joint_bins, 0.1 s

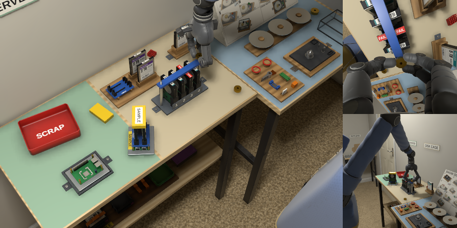R joints 145 4 -136 107 -37 42 -152, 694 50 127, 1 0 -100, 95 -32 1, 13, tips 0 -19 158, 15 17 160, -15 16 160. Torso joints 444. Camera -95 732 1170, 50 -36 -79, -58 -81 0

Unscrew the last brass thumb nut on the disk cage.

128 128 128 128 128 128 128 25 128 128 128 128 130 128 128 130 128 128
